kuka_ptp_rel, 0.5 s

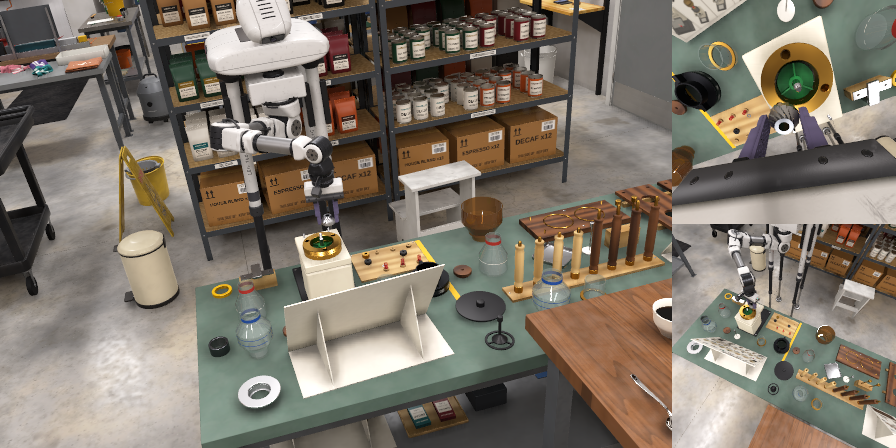R joints 44 106 -91 93 -73 89 -121, 774 33 271, -2 0 -100, -18 -98 0, 41. Torso joints 675. Base. Camera 2341 -200 1117, -87 14 -48, 22 97 -12

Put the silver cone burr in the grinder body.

PTP_REL {A1 0.68, A2 -1.41, A3 -1.13, A4 -3.66, A5 -1.39, A6 -0.09, A7 -4.48}
GRIP(31.0)
